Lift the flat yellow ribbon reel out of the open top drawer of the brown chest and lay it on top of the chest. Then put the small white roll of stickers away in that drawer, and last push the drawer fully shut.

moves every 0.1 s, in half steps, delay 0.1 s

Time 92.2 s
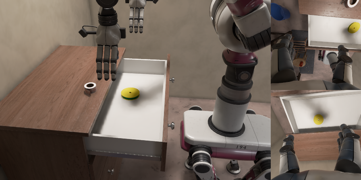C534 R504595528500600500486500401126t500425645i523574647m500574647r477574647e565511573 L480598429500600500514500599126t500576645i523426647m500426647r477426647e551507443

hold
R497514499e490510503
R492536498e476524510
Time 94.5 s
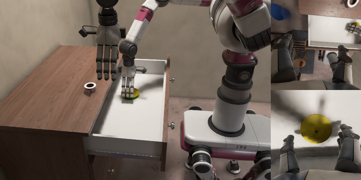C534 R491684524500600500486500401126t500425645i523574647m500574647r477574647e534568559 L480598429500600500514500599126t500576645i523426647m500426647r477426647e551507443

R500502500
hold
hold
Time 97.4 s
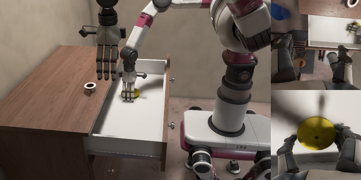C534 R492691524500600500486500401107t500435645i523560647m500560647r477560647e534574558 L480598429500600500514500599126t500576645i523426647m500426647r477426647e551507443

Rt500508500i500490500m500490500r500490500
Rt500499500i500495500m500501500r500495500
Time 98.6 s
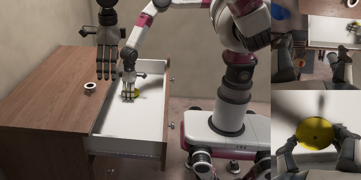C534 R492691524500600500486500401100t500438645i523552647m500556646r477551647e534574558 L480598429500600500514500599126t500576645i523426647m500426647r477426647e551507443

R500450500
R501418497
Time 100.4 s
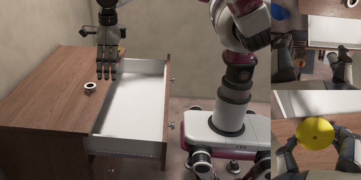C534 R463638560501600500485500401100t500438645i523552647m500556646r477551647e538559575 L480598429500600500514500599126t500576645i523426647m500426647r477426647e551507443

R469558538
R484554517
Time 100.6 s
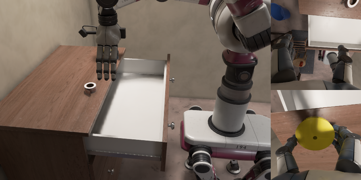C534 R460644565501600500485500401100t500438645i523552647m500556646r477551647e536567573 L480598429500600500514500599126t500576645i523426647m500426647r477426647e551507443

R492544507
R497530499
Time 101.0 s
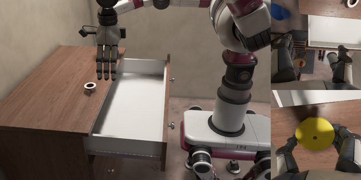C534 R459651566500600500485500401100t500438645i523552647m500556646r477551647e535573572 L480598429500600500514500599126t500576645i523426647m500426647r477426647e551507443

hold
hold
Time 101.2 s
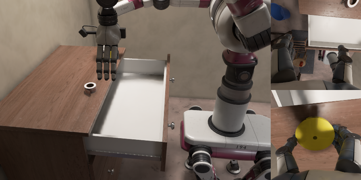C534 R459651566500600500485500401100t500438645i523552647m500556646r477551647e535573572 L480598429500600500514500599126t500576645i523426647m500426647r477426647e551507443

Rt500515501i500492500m500489501r500493500
Rt500505500i500497500m500496500r500498500
Rt500499500i500501500m500501500r500501500
Rt500498500i500502500m500502500r500503500
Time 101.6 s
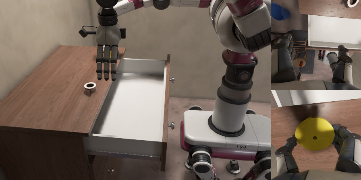C534 R459651566500600500485500401102t500437644i523552646m500556646r477551646e535573572 L480598429500600500514500599126t500576645i523426647m500426647r477426647e551507443

Rt500498500i500504500m500504500r500504500
Rt500497500i500505500m500505500r500505500
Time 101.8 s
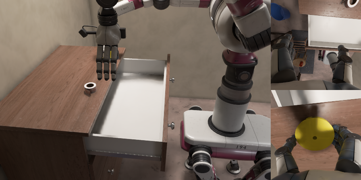C534 R459651566500600500485500401105t500435644i523553646m500558646r477552646e535573572 L480598429500600500514500599126t500576645i523426647m500426647r477426647e551507443

Rt500493500i500515500m500510500r500515500
Rt500495500m500507500r500517499
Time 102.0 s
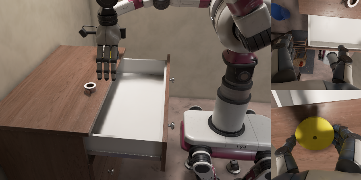C534 R459651565500600500485500401110t500433644i523557647m500561646r477555647e535573572 L480598429500600500514500599126t500576645i523426647m500426647r477426647e551507443

Rt500498501i500508500r500515499
Rt500501500
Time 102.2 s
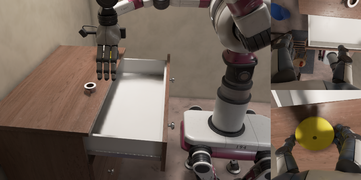C534 R459651565500600500485500401119t500430644i523567647m500567646r477568646e535573572 L480598429500600500514500599126t500576645i523426647m500426647r477426647e551507443

Rr500499500
Rt500501500i500499500r500495501
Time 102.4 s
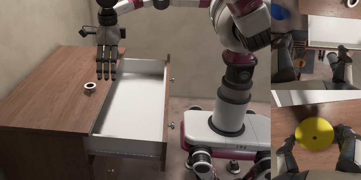C534 R459651565500600500485500401118t500431645i523568647m500567646r477572646e535573572 L480598429500600500514500599126t500576645i523426647m500426647r477426647e551507443

hold
hold
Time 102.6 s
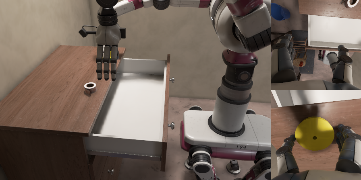C534 R459651565500600501485501401118t500431645i523567647m500567646r477568647e535573572 L480598429500600500514500599126t500576645i523426647m500426647r477426647e551507443

Li500498499r500498499
Li500491496r500491496
Li500483491r500483491
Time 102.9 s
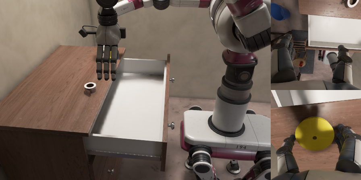C534 R459651565500600501485501401118t500431645i523567647m500567646r477568647e535573572 L480598429500600500514500599126t500576645i523423645m500426647r477423645e551507443

Li500481489r500481489
Li500481487r500481487
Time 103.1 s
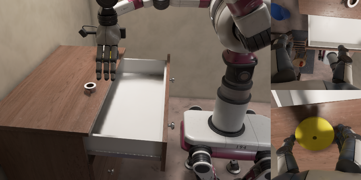C534 R459651565500600501485501401118t500431645i523567647m500567646r477568647e535573572 L480598429500600500514500599126t500576645i523411639m500426647r477411639e551507443

Li500486490r500486490
Li500492494r500492494
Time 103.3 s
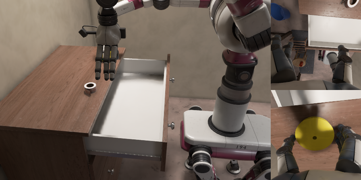C534 R459651565500600501485501401118t500431645i523567647m500567646r477568647e535573572 L480598429500600500514500599126t500576645i523400632m500426647r477400632e551507443

hold
hold
R500484500t500493500i500507500m500506501r500506500 L489514516501504502500t500491500m500509500
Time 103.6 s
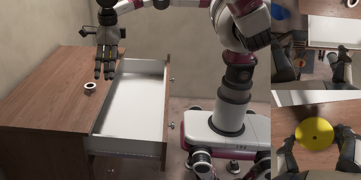C534 R459651565500600501485501401118t500431645i523567647m500567646r477568647e535573572 L480598429500600500514500599126t500576645i523397629m500426647r477397629e551507443

R500464500 L479530534502510503500t500488500m500512500
R501444502m500505500r500505500 L467546553503516505500t500489500m500511500
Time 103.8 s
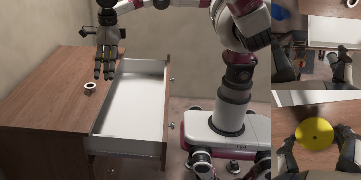C534 R459649565500600501485501401126t500427645i523571647m500571647r477571647e535571572 L478600431499600500516500599122t500571646i523397629m500432647r477397629e549509444

R505432501 L458556565503520505500t500491499m500511499
R519430505 L453560573504522507500t500493500m500511500
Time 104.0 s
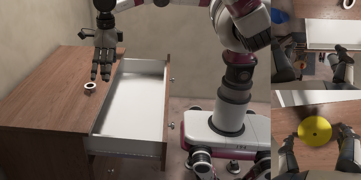C534 R459643566500600501485501401126t500424645i523574647m500573647r477574646e536565574 L475605437498600502522499597108t500564646i523397629m500439647r477397629e545512446

R534434505e524418537 L453562573504524507500t500494500m500511500
R548442510 L455562572505524509500t500494500m500505500
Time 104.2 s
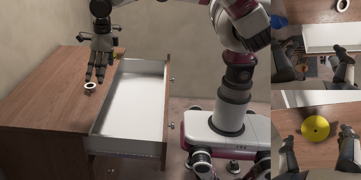C534 R461636566500600501485501401126t500424645i523574647m500574647r477574647e539557578 L470612444496600503530498595096t500560645i523397629m500446647r477397629e541517448

R557450510 L455564572505522509500t500493499m500504500
R563458511 L453564573503522510500t500492499
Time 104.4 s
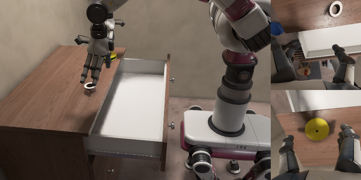C534 R466630567499600501485501401126t500424645i523574647m500574647r477574647e543548583 L465618452494600505538498592089t500557646i523397629m500450647r477397629e537523450

R561460512 L453562573503522510500t500497500i500501501m500512500r500501501
R554466512 L452562571503522510500t500501500i500500499m500501500r500500499
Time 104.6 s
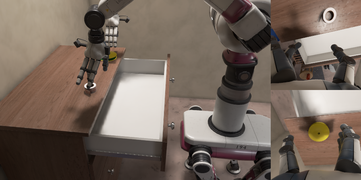C534 R473626568499600501485501401126t500424645i523574647m500574647r477574647e548541588 L460625459492599506546498589083t500552645i523397629m500451647r477397629e533529452

R545472508 L454560570503522510500t500498500
R529482506 L459554560502520508500m500496500
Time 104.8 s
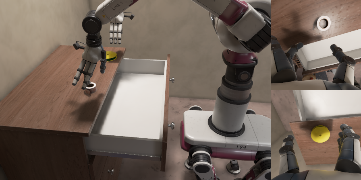C534 R478622569499600501485501401126t500424645i523574647m500574647r477574647e551537591 L455631467490599508552498585080t500553645i523399631m500455647r477399631e529536455

R518488503 L469542549502516508500i500498498r500498498
R511494503 L479530534501510506500t500498500i500498498r500498498
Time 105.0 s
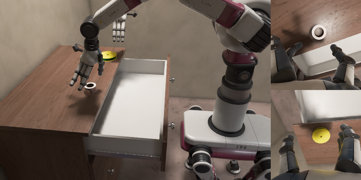C534 R481621570500600501485501401126t500424645i523574647m500574647r477574647e553535592 L451636473489599509558499581081t500551645i523401632m500453647r477401632e526542457

L486518523500506504500
L491510512
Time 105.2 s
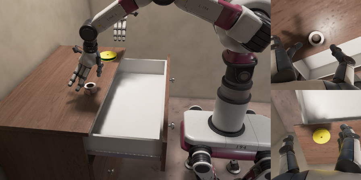C534 R482620570500600501485501401126t500424645i523574647m500574647r477574647e553535593 L449639476487599510561500579080t500551645i523402633m500453647r477402633e526545458

L496504505501502502500i500498498r500498498
hold
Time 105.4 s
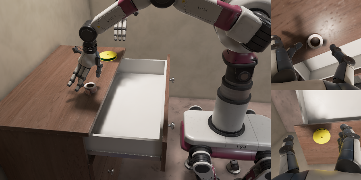C534 R482620570500600501485501401126t500424645i523574647m500574647r477574647e553535593 L448640477487599510561500579080t500550645i523402633m500453647r477402633e525545458

hold
Li500497498r500497498
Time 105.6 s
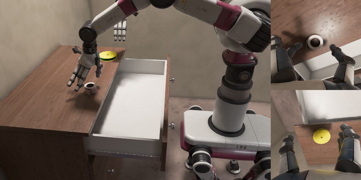C534 R482620570500600501485501401126t500424645i523574647m500574647r477574647e553535592 L448640477486598511562500579080t500550645i523403634m500453647r477403634e525545458

L499506498
L496518498i500496497r500496497
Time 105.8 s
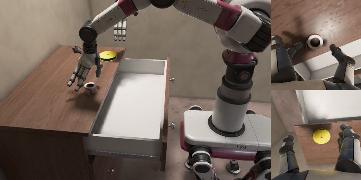C534 R482620570500600501485501401126t500424645i523574647m500574647r477574647e553535592 L448640477486598511562500579080t500550645i523402634m500453647r477402634e525545458

L496532500i500496496r500496496
L496540500
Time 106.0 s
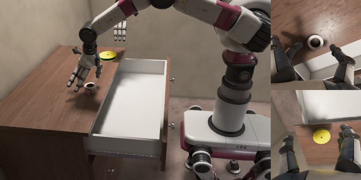C534 R482620570500600501485501401126t500424645i523574647m500574647r477574647e553535592 L448642477486598511562500579080t500550645i523400632m500453647r477400632e524548458

L498538501500498500500i500496497r500496497
L500530500i500496496r500496496
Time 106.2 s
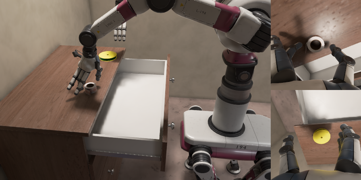C534 R482620570500600501485501401126t500424645i523574647m500574647r477574647e553535592 L447647477487599511562500579080t500550645i523401633m500453647r477401633e523551458

L500516500
L500508500i500499499r500499499
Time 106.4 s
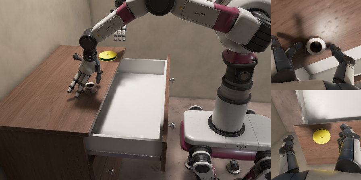C534 R482620570500600501485501401126t500424645i523574647m500574647r477574647e553535592 L447649477486599511561500579080t500550645i523398630m500453647r477398630e523552458

hold
hold
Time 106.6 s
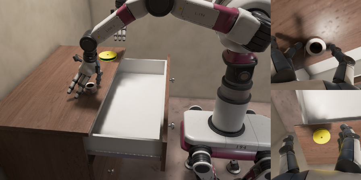C534 R482620570500600501485501401126t500424645i523574647m500574647r477574647e553535592 L447650477486599511561500579080t500550645i523397629m500453647r477397629e523552458

hold
Lt500492500m500508500
Lt500488500m500512500
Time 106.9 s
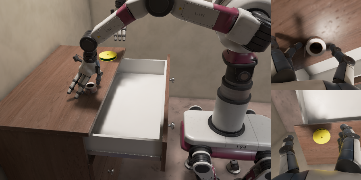C534 R482620570500600501485501401126t500424645i523574647m500574647r477574647e553535592 L447650477486598511561500579077t500549645i523398629m500454647r477398629e523552458

Lm500512500
Lt500492500m500512500
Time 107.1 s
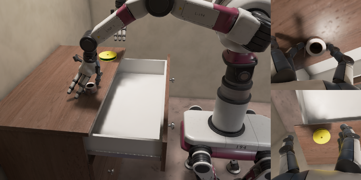C534 R482620570500600501485501401126t500424645i523574647m500574647r477574647e553535592 L447650477486598511561500579061t500541645i523398629m500462647r477398629e523552458

Lt500490500m500512500
Lt500492500m500501500
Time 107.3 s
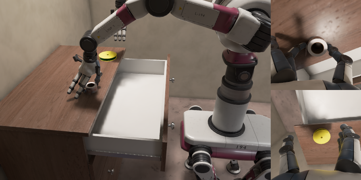C534 R482620570500600501485501401126t500424645i523574647m500574647r477574647e553535592 L447650477486598511561500579055t500539645i523398629m500466647r477398629e523552458

Lt500496499i500501501m500507498r500501501
Lt500492498i500506505m500516496r500506505
